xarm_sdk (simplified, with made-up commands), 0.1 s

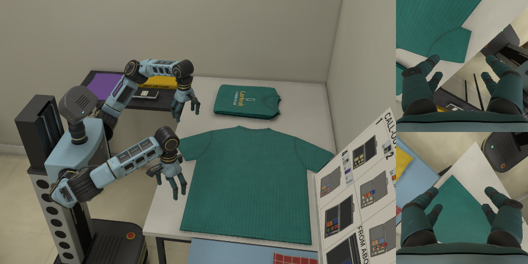R 483 -208 201, 0 0 -100, -74 67 0, 82, tips 19 -50 132, 19 48 132, -19 48 132, -19 -48 132. L 463 216 228, 0 0 -100, -74 -67 0, 81, tips 19 50 132, 19 -47 132, -19 -47 132, -19 47 132. Base. Camera 768 -1241 1270, -14 78 -61, 99 15 -3
right.set_servo_cartesian([483.4, -207.9, 201.3, -179.9, -0.2, -132.3])
right.set_gripper_position(621)
right.move_thumb(18.6, -49.8, 131.5)
right.move_index(18.6, 48.0, 132.1)
right.move_middle(-18.6, 48.0, 132.1)
right.move_ring(-18.6, -48.1, 132.1)
left.set_servo_cartesian([462.7, 216.5, 227.7, -179.8, -0.1, -48.0])
left.set_gripper_position(615)
left.move_thumb(18.6, 49.6, 131.7)
left.move_index(18.6, -47.4, 132.3)
left.move_middle(-18.6, -47.4, 132.3)
left.move_ring(-18.6, 47.4, 132.2)
base.move(0.0, 0.0, 0.0)

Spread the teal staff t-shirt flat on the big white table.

right.set_servo_cartesian([495.3, -210.7, 188.8, -179.9, -0.2, -121.8])
right.set_gripper_position(615)
right.move_thumb(18.6, -50.8, 131.5)
right.move_index(18.6, 51.0, 131.1)
right.move_middle(-18.6, 51.0, 131.1)
right.move_ring(-18.6, -51.0, 131.1)
left.set_servo_cartesian([459.9, 231.6, 215.2, -179.8, 0.0, -58.5])
left.set_gripper_position(613)
left.move_thumb(18.6, 51.6, 130.7)
left.move_index(18.6, -50.4, 131.3)
left.move_middle(-18.6, -50.4, 131.3)
left.move_ring(-18.6, 50.4, 131.2)
base.move(0.0, -0.2, 0.0)
